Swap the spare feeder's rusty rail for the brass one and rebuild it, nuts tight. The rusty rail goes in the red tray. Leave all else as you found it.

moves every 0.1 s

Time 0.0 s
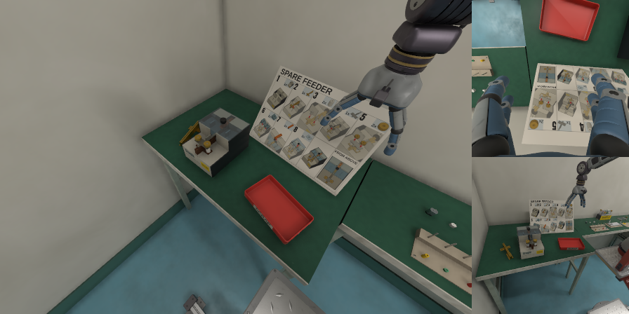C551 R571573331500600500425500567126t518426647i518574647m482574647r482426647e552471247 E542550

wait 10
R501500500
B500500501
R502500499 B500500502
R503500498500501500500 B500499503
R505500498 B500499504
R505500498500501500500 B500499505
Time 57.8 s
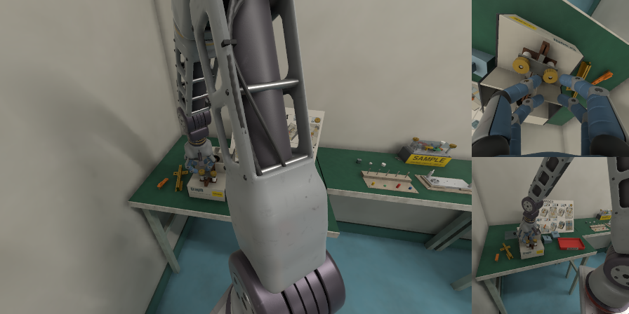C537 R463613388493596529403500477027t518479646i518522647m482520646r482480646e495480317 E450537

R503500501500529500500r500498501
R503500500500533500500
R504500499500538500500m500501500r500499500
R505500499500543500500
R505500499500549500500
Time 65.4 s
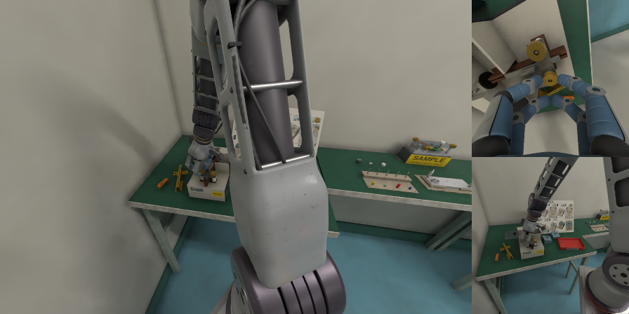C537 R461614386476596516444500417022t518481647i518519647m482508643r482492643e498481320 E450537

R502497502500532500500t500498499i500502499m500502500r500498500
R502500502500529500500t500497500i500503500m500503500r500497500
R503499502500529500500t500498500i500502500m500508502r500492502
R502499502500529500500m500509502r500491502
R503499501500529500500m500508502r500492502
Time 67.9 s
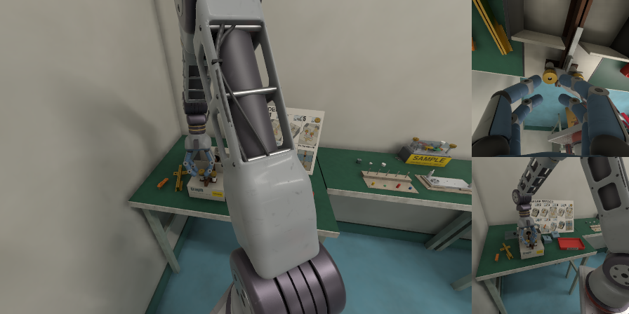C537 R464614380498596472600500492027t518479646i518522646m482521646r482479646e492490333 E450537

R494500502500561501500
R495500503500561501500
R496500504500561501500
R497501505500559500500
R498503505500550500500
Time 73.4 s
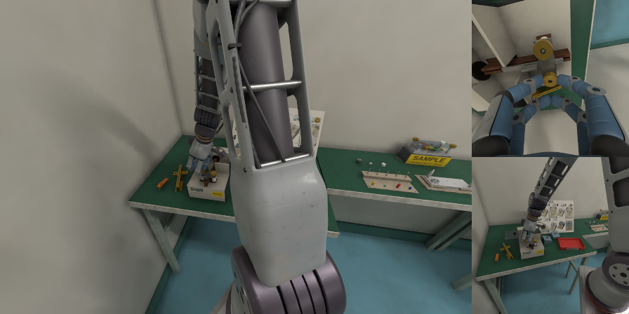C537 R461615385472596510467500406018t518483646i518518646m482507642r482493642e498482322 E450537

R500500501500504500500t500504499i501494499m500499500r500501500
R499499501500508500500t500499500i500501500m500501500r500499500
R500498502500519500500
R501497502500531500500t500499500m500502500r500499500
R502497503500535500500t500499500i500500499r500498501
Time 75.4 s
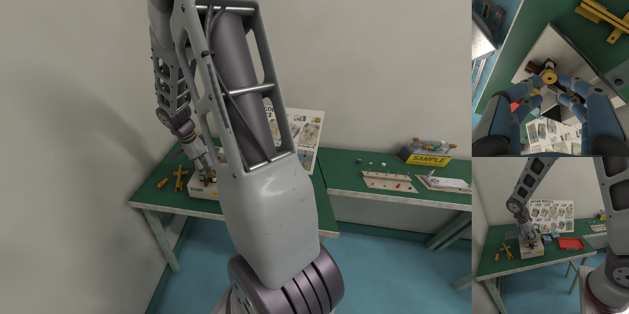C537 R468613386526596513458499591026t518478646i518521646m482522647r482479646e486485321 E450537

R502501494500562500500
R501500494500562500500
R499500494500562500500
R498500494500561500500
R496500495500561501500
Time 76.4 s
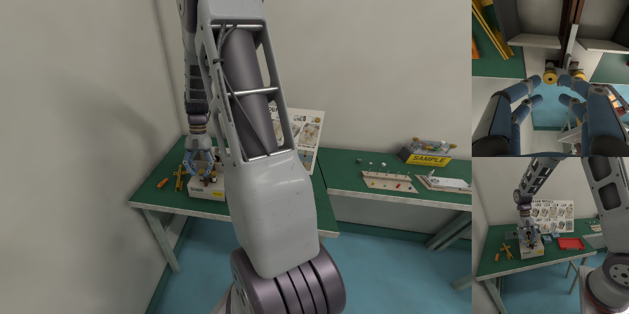C537 R463614380494596473598500482026t518478646i518521646m482522647r482479646e492490333 E450537

R495500502500562501500
R495500503500561500500
R496500504500561500500
R496501505500558500500
R498503505500550501500
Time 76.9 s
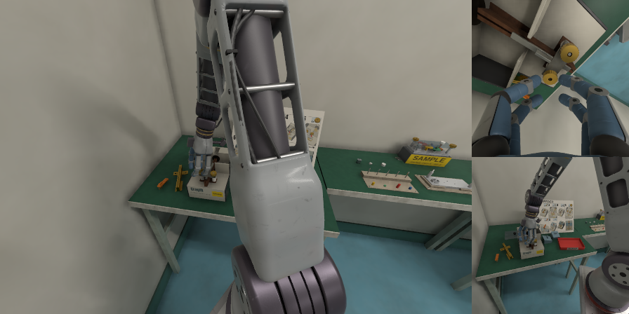C537 R461614383473596491532501405026t518478646i518521646m482522647r482479646e498485328 E450537

R499504504500537501500
R500503502500520500500
hold
hold
hold
R500500500500499500500t500502500i500499500m500497500r500501500
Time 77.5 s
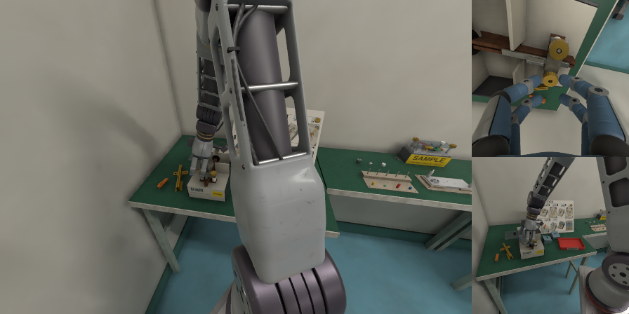C537 R460615384471596499507501400026t518478646i518521646m482522647r482479646e498484326 E450537

R500500500500498500500t500504500i500496500m500495500r500504500
R500500499500497500500m500495500
R500500499500494500500t500504501i500496501m500496500r500504501
R500500498500483500500t500501500i500499500m500499500r500499500
R501500497500470500500t500505498i500494498m500494498r500505498
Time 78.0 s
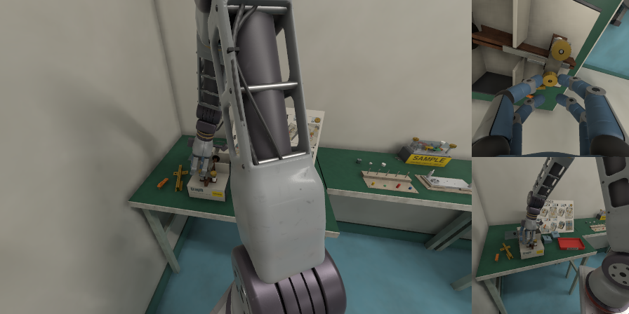C537 R460615383472596495519501402021t518482647i518519647m482516647r482483647e498485326 E450537

R502500496500456500500t500509496i500487495m500488495r500511496
R503500495500445500500t500512495i500484493m500485493r500515494
R504500496500439500500i500485494r500511496
R505500497500437500500t500512496i500484494m500493498r500507498
R506500498500437499500
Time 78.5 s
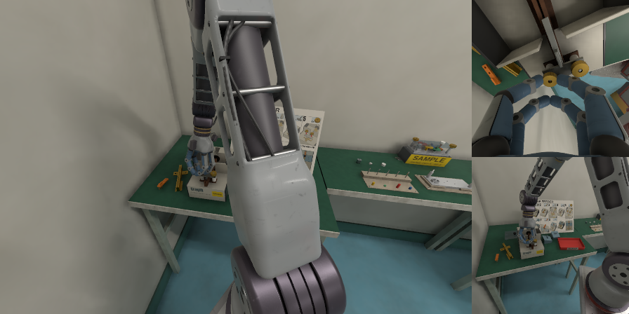C537 R463615381487596475591501458018t519483646i518517646m482505642r482493643e494489333 E450537

R506500499500438499500
R506500500500438500500r500506497
R506500502500438500500
R506500503500438499500t500511496i500486495m500496498r500505498
R505500504500438499500r500504498
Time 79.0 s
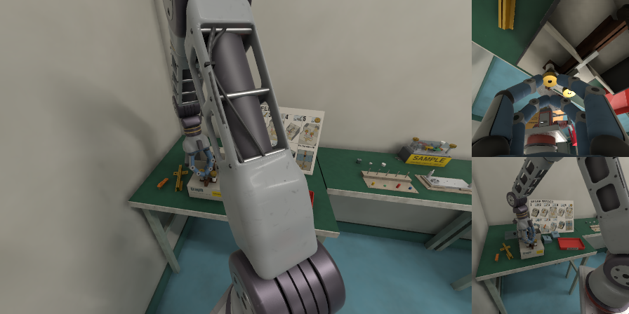C537 R467615381518596478578500562018t519483647i518517646m482505643r482493643e487491332 E450537

R504500505500437500500t500510496i500487495m500497498r500503498
R503500506500437500500
R502500506500438500500m500497499
R500500507500438499500t499512496i501485495m500495498r500505498
R499499506501438500500r500506498
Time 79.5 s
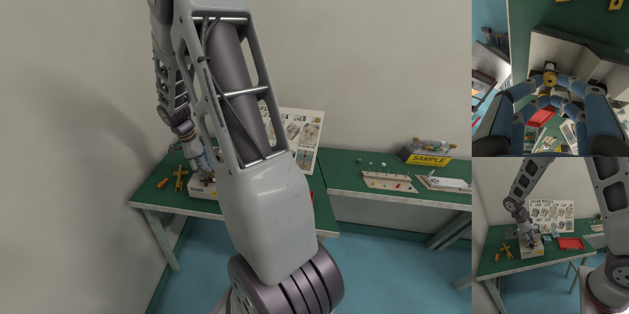C537 R468615385528596506479500598018t519483646i518517646m482505643r482492643e485487325 E450537

R497500506501438500500t499513495i501484494m500494497
R496500505500439500500t500512495i501485494
R496500504500441500500t500510496i501486494m500496498r500504498
R496500503500448500500i501487495m500497499r500503499
R496500502501456500500i501487495
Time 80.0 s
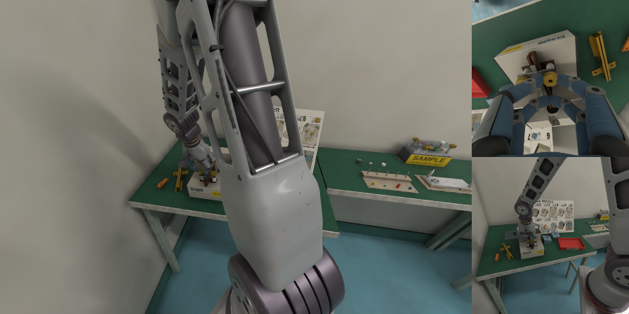C537 R465615388509596528405500531018t519483646i518518646m482505643r482492643e490482318 E450537

R496500501500461500500i501485494r500504498
R497500501500465500500i501485495m500496498
R497500500500469500500t499509497i501487496m500497499r500503499
R497500499500471500500t499510496i501485494m500496498r500504498
R497500500500472500500
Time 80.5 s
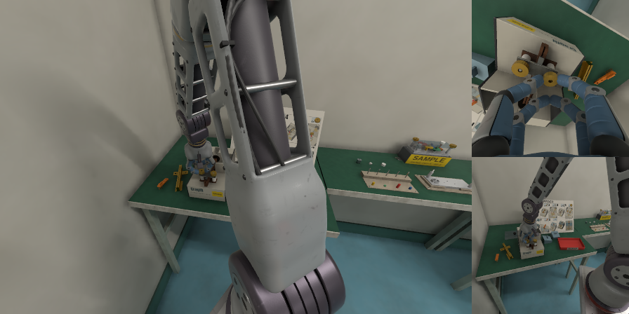C537 R463615388492596528404500472018t518483646i518518646m482505643r482492643e494481317 E450537

R497500500500472500500t500507498i501490497m500501500r500500499
R498500499500472500500t500504498i501494498m500504501r500496501
R497500498500471500500t500506498i501491497m500502501r500498501
R497500498500470500500t500507498i501489496m500498500r500502500
R497500498500470500500t500505499i501492498m500500501r500500501
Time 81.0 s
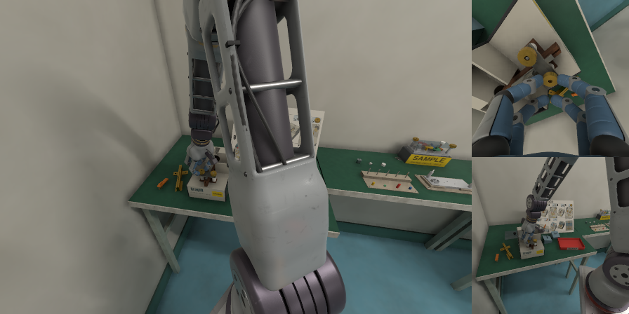C537 R462615387479596521429500429019t519483646i518518646m482507644r482491644e497481319 E450537

R498500498500468500500i501492497
R498500497500466500500i501493498r500498501
R499500498500475500500i501492498m500501500r500499500
R499500499500488500500t499504498i501494498m500502500r500498500
Ri501494498m500503500r500498500
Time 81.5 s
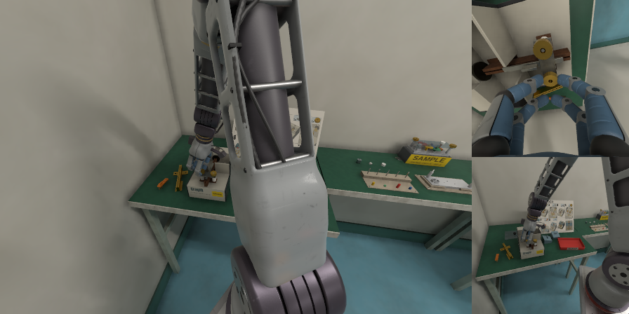C537 R461615386473596510466501406019t519483647i518518647m482508644r482490644e498482322 E450537

Ri501494499
Rt500504499i501494498m500501500
R500500501500503500500t500502500i501498499m500499500r500501500
R500500501500508500500t501500500i500500499r500501500
R501499502500519500500t500499500i500501500m500499500r500499500
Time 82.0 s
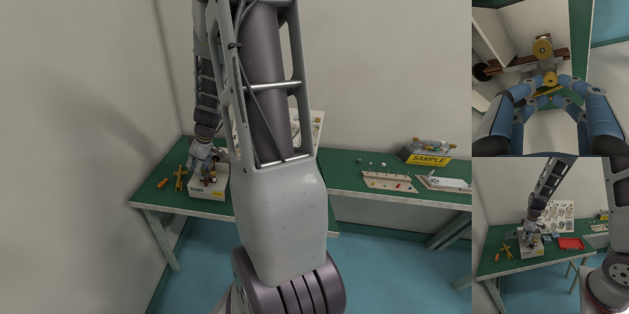C537 R461615386473596511462500407021t518482647i518519647m482509644r482489645e498482322 E450537

R502497502500530500500t500499500m500501500
R502497503500535500500t500499500i500501500m500502500r500498500
R502498503501533500500t500498500i500502500m500503500r500497500
R502500502500530500500t500497500i500503500m500504500r500497500
R503499501500529500500t500498500i500502500m500508501r500495501
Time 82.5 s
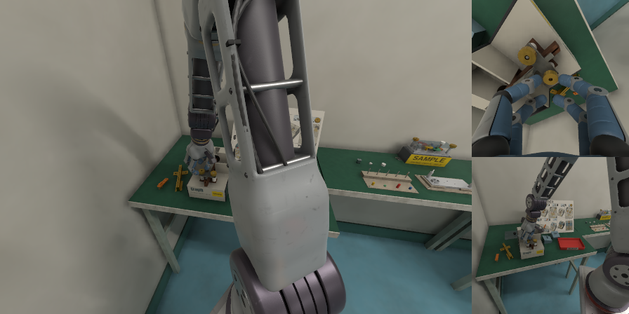C537 R462614387483596524420500440026t519479647i518521647m482512644r482486645e497481318 E450537

R502500502500529500500i500501500m500508502r500494502
R503500501500529500500i500499500
R503500501500529500500m500504501r500497501
R503500501500530500500
R503500501500533500500r500498500
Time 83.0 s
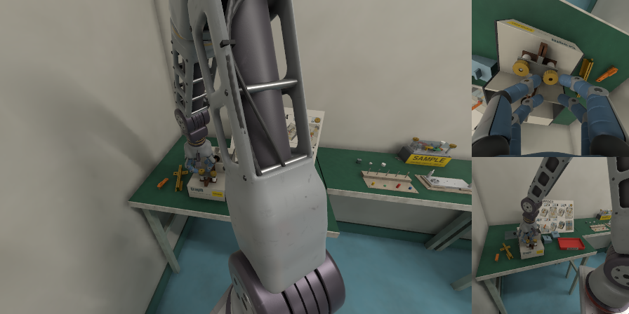C537 R464614388495596529402500481027t519479647i518521647m482520646r482480646e494481317 E450537

R504500500500536500500
R505500499500540500500m500501500r500499500
R504500499500546500500
R504500498500553500500
R504500497501557500500
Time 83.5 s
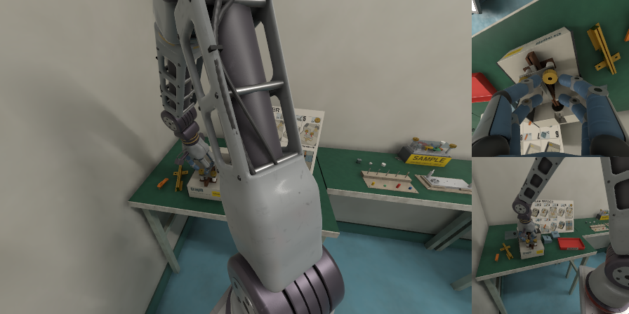C537 R466613387516596524419500558027t519479647i518521647m482521646r482479646e489483319 E450537

R504501495500558500500
R503500494500558500500
R502500494500558500500
R501500495500558500500
R499500495500558500500
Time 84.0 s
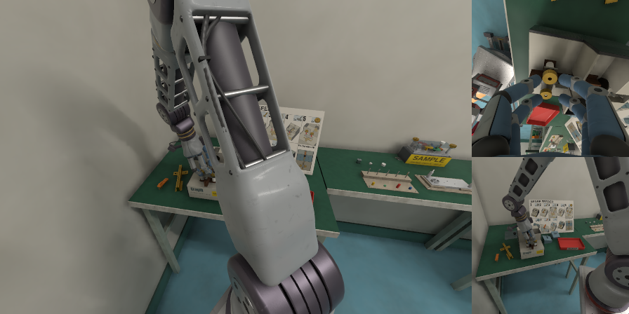C537 R468614384529596499508499600027t519479647i518521647m482521646r482479646e485488326 E450537

R498500495500557500500
R497500495500557500500
R496501496500557501500
R495500496500557501500
R495501498500551500500
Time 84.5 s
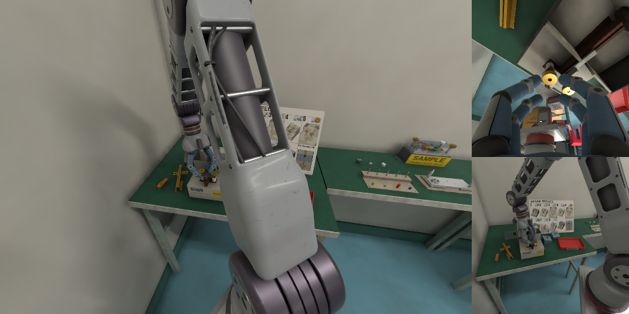C537 R466614381513596475589500546027t519479647i518521647m482522646r482479646e488491332 E450537

R496503499500542500500
R497504499500526500500
R500502499500511501500
hold
R500500500500500500500
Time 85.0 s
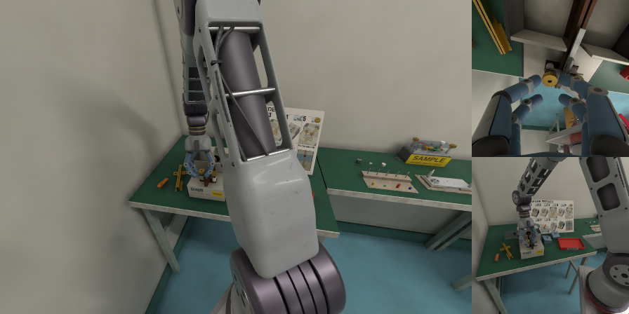C537 R465615380501596472600501506026t519479647i518521647m482522646r482479646e491491334 E450537

hold
R500500500
Rt500502500i500499500r500501500
R501499500500499500500t500505500i500495500m500496500r500504500
R501499500500498500500t500506500r500505500
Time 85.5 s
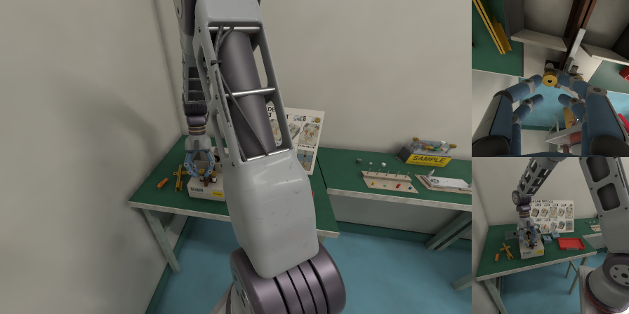C537 R465615380502596472600500507022t519481647i518519647m482520646r482481646e490491334 E450537

R500500500500497500500t500501500i500495500m500496500r500505500
R500500500500495500500t500502499i500499500m500499500r500501500
R502500500500486500500t500507497i500493497m500495498r500505498
R503500501500474500500t500511496i500487495m500489496r500510496
R504500502500460500500t500514495i500483493m500486494r500514494
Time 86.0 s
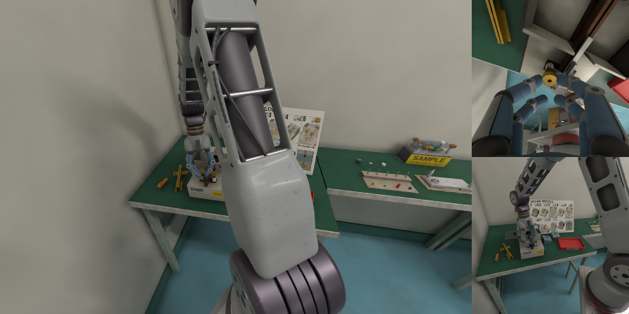C537 R466615381509596473594500533018t519482647i518517646m482511644r482490644e489491333 E450537

R505500503500449500500
R504500504500443499500i500483493m500494498
R504500505500441499500m500496499
R503499505500441499500r500504499
R502499506500441500500
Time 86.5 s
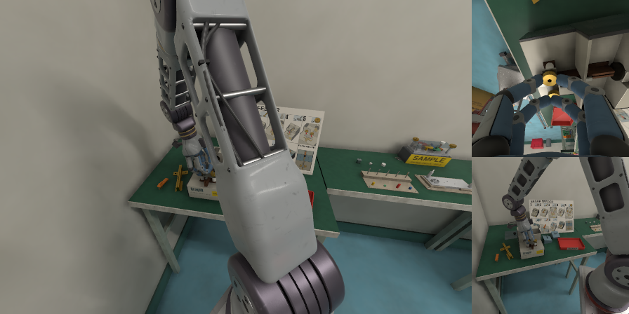C537 R468614383527596491532500595018t519482647i518516646m482507642r482494642e485490329 E450537

R501500506500441500500
R499500506500441500500
R498500505501442500500
R497499505501442500500
R496500504500442500500i500484494m500497499r500503498
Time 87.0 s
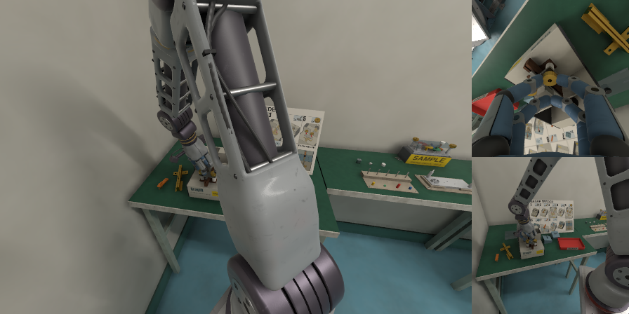C537 R467614387519596522427499568018t519483647i518517646m482507642r482494643e487484321 E450537

R496500503500443500500
R496500502500450500500t499512496i500485494m500498499r500503499
R496500501500458500500
R496500501500463500500t500510496r500502499
R497500500500466500500i500485494m500499499
